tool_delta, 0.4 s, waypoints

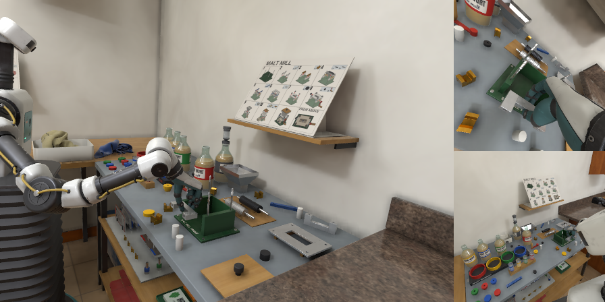R -100 390 866, 0 100 1, 82 -1 57, 12, tips 15 33 124, 23 60 125, 6 60 125, -10 42 56, -22 42 51. Base. Camera 471, 2 22 98, 100 -8 0

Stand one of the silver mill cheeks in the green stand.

R537465477501501490488t503526489i498486495m499488495r500500501l500500500 B500500500
